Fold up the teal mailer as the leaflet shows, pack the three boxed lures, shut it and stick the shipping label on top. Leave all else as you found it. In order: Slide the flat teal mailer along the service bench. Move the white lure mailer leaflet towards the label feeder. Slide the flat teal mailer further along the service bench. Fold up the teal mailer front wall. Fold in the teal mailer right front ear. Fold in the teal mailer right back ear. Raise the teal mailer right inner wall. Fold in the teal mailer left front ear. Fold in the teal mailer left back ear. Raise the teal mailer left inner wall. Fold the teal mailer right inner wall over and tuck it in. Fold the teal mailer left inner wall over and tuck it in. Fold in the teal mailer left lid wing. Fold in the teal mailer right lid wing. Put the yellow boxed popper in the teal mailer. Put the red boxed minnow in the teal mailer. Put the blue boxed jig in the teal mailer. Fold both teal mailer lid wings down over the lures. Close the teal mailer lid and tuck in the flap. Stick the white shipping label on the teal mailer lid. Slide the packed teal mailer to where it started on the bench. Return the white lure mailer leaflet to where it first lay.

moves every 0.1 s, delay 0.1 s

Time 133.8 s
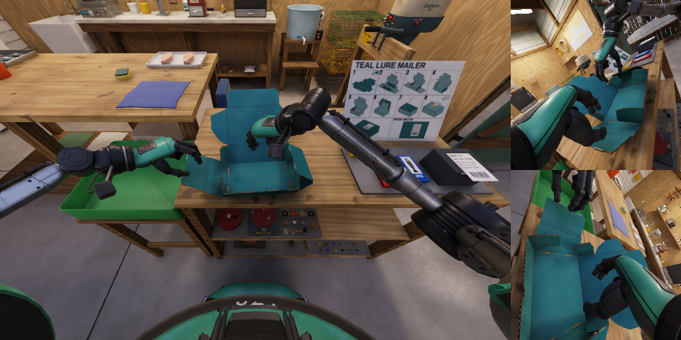C550 R505592346510598518419497558060t515510624i524585625m506585625r490540566l479539560e587574283 L451592331544587522433549443035t515478624i523428625m506428625r490460566l479461559e373557235 E500546

R506501485492517501500t500483498i500515499m500516500
R506501485492517501500i500510499
R506501486492517500500t500495499
R506501485492517500500
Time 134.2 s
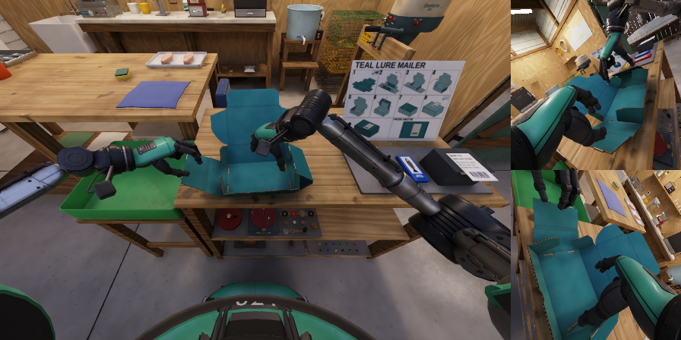C550 R507592340511599504436503577096t515489623i524605624m507605625r490540566l479539560e586576282 L451592331544587522433549443035t515478624i523428625m506428625r490460566l479461559e373557235 E500546

R507502485492517500500
R507502485492517501500
R506501485492516500500
R506501485492516500500
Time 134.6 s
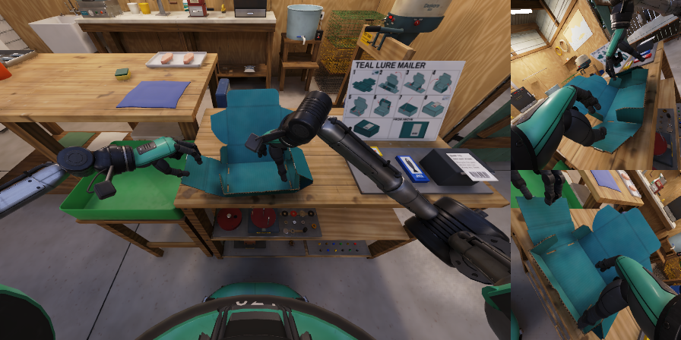C550 R510593333509599491457512589096t515488623i524606624m507606625r490540566l479539560e585578281 L451592331544587522433549443035t515478624i523428625m506428625r490460566l479461559e373557235 E500546

R505501487494514500500
R503500493496508500500
hold
hold
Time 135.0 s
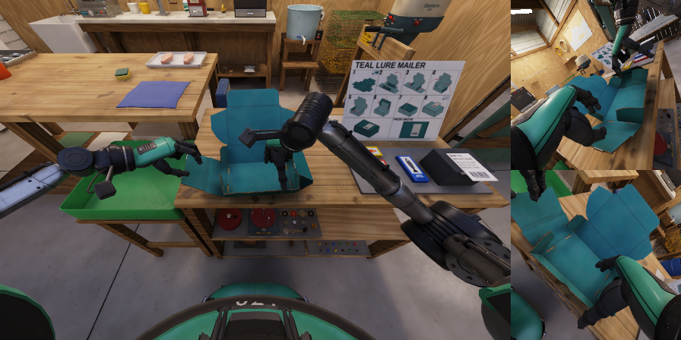C550 R512593328506598481474520594096t515488623i524606624m507606625r490540566l479539560e584579280 L451592331544587522433549443035t515478624i523428625m506428625r490460566l479461559e373557235 E500546

R500500500
hold
hold
R500499498
hold
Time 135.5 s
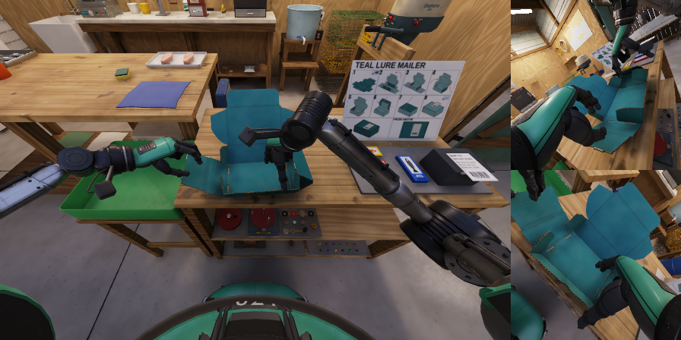C550 R512593327506598480474521594096t515488623i524606624m507606625r490540566l479539560e583579281 L451592331544587522433549443035t515478624i523428625m506428625r490460566l479461559e373557235 E500546

hold
hold
R505520502 L505501508501504506500t500499500i500501500m500501500e503505514
R510540504 L511502516502507513500e508512528
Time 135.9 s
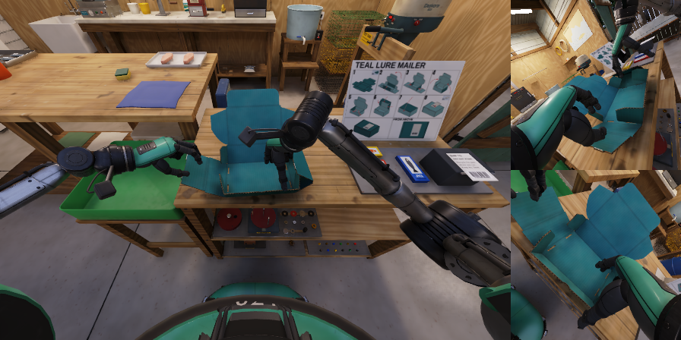C550 R512593327506598480474520594096t515488623i524606624m507606625r490540566l479539560e584579281 L451592332544587522433548444035t515478624i523428625m506428625r490460566l479461559e373557235 E500546

R510544503 L514501521503509516500e513517535
R505535501 L514501521503509516500
R500528501 L513502521503509515500
R499523502 L513502520503508515500
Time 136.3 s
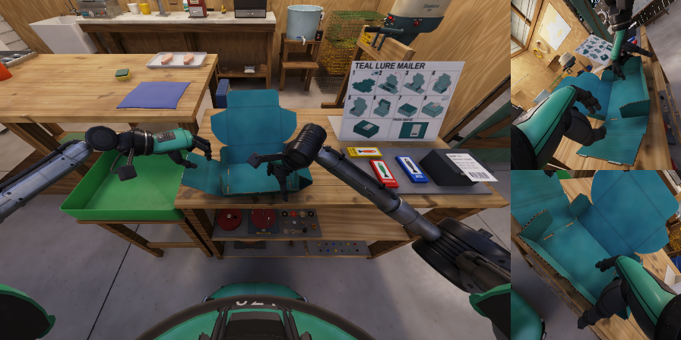C550 R515611328506598480474521594096t515488623i524606624m507606625r490540566l479539560e588583273 L455594340526594521417533455033t515477624i523429625m506429625r490460566l479461559e378564249 E500546

R500519502 L513502520503508516500
R500515501 L514502520503509516500
R501513500 L514502520503509516500
R500512500t500503501i500497501m500497500 L514502519503509516500
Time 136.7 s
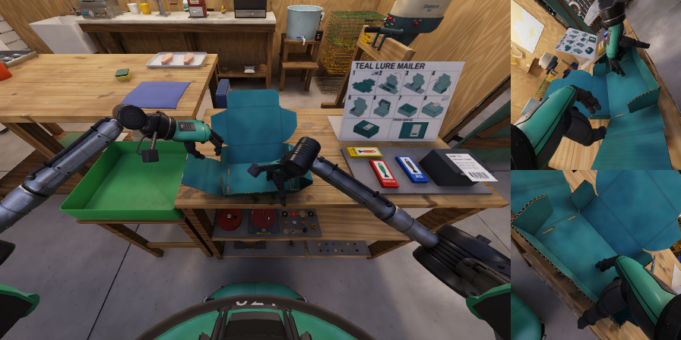C550 R515618329506598480474521594096t515488623i524606624m507606625r490540566l479539560e588585271 L460595349507597522407514467033t515477624i523429625m506429625r490460566l479461559e387568264 E500546

R500510501499500500500t500504501i500498501m500498501 L513502519503509516500
R500509502496500499500t500510503i500496502m500496502r500501498l500500498 L513503520503509515500
R500508503494500498500t500515504i500494502m500494502r500500497l501500497 L514504521503509515500
R500508504493500498500t501514503m500494502r500500497 L513504520503508515500
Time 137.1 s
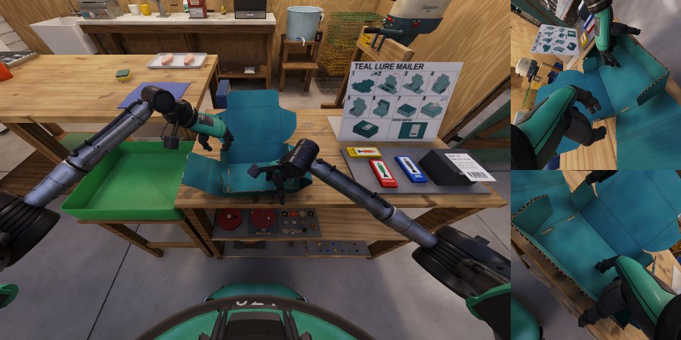C550 R514619331506598481474520594091t514495625i524601626m506601625r490540564l479539558e587585272 L465597359486595526402491481033t515477624i523429625m506429625r490460566l479461559e399567281 E500546

R500508503492500498500t501513502i500493501m500492501r500500497l501501497 L508502513502505510500
R500508503491500498500t501509501r500500497
R500508502491500498500t500507500i500495500m500495500r500500497l500500498 L500500501
R500509502491500497500t500506500i500495500m500496500r500500497l500500498
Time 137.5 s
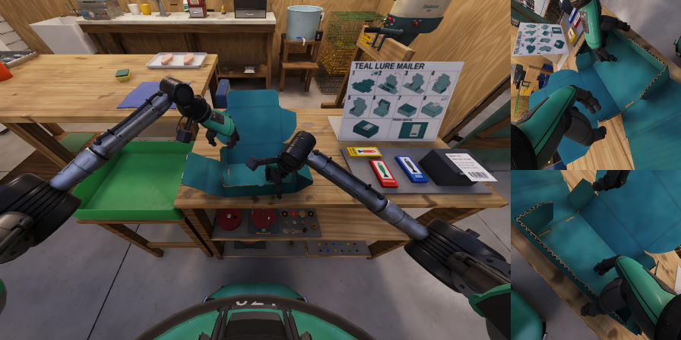C550 R514618333507597476474525593074t515506627i524596627m506594625r490540561l479540555e585584274 L467597362479593529403482485033t515477624i523429625m506429625r490460566l479461559e403566285 E500546

R500509503491500497500t500505499i500494500m500496500l500500498
R500509503490500497500t500504499i500494500r500501498l500501498
R500510502490500496500t500505499i500495500m500496500l500501498
R500510501491500496500t500506499i500494500m500495499r499501498
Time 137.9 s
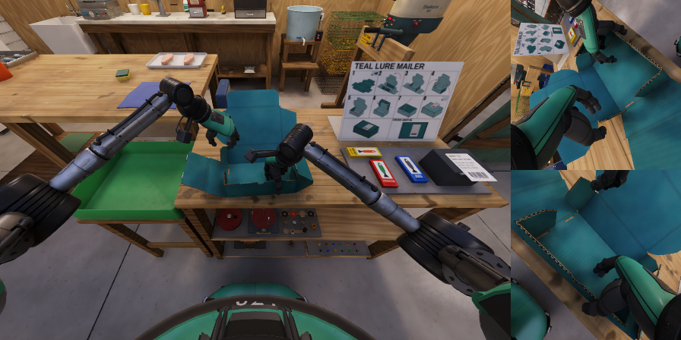C550 R513618335508595470474531591065t516510626i523591626m506589625r491541558l479541553e582584277 L467597362479593529403482485033t515477624i523429625m506429625r490460566l479461559e403566285 E500546

R501510499492500497500t500509499i500493500m500494499r499501499l500501499
Rl500501499
Rt500505500i500495501m500500501r500502499 L500501502500500500500
Rt499501500i500496501m500503501
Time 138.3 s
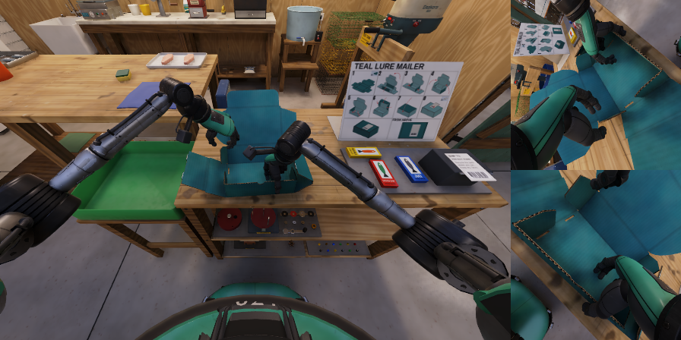C550 R513618335509594468475533591061t516511625i523590625m506583625r490542556l478542551e581583278 L467597362479593529403483485033t515477624i523429625m506429625r490460566l479461559e403566285 E500546

Rt499498500i500498500m500504500r500501500 L500504502t500498500i500502500m500502500
Rt499497500i500499500m500504500r500499502l501499502 L499519502502500501500t500496499i500501500m500501500
Rt499497500r500499503l501499503 L499535502503500502500t500498500i500501500
Ri501500501m500502500r500499504l501499504 L500535501504500502500t500499500
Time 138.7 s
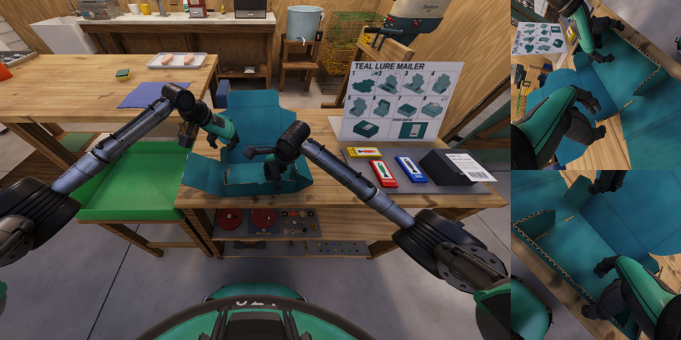C550 R513618335509594467475534591068t516506625i523590625m506588625r490542557l479541552e581583278 L467602362478593531403482485029t515475624i523431625m506431625r490460566l479461559e403567284 E500546

Rr500499503l500499503 L500526500505500501500t501490498i500505499m500504499r500500498l500500499
Rt500503500m500501500r500499502 L500516500t500499500i500501500m500501500r499500500l500501500
Rt500506500i500498501m500498500 L500510500t500499501i500503501m500504501r500500501
Rt500508500i500497501m500497500r500501498l500501498 L500505501t500495499i500502500m500503500r500500501
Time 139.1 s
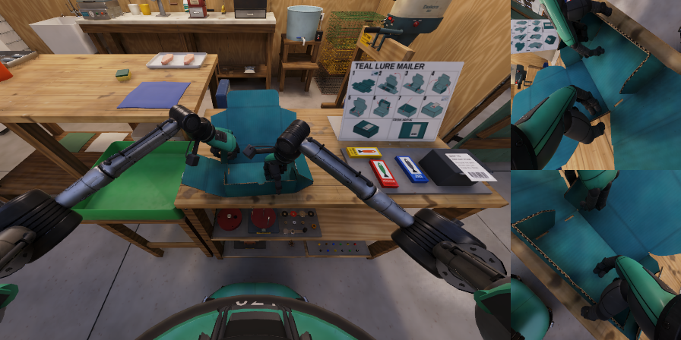C550 R513618335509594467475534590069t516505625i523590625m506589625r490541561l478540556e580583279 L467612362477591535403481484023t515470624i523433625m506432625r490460565l479461559e402571281 E500546

R502510497t500509500i500495501m500495500r500500497 Lt502480494i499510497m499509497r500500497l500500498
Rt500506500i500495500m500497500r500501497l501501498 Lt500498500i500502500m500501500r500500499l500499500
Rt499503500i500496500m500499500 Lt499506502m500500501r500500501l500500501
Rt499501500i500497500m500501500r500500501 Lt499511503i501500502m501501502
